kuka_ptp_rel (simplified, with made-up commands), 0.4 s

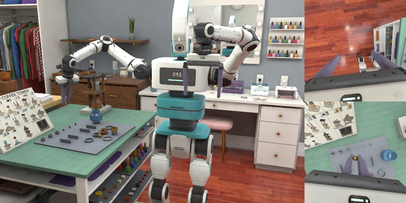R joints 16 125 -36 97 106 -76 107, 264 -658 211, -12 -26 -96, -90 44 -1, 19. L joints 138 25 -123 72 -47 97 -144, 497 195 375, 0 0 -100, 0 -100 0, 128. Torso joints 391. Base. Camera 1695 383 654, -92 -31 -25, -32 95 0

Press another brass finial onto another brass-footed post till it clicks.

R: PTP_REL {A1 7.34, A2 4.48, A3 -11.22, A4 -8.22, A5 4.34, A6 -3.45, A7 -3.42}
R: GRIP(0.0)
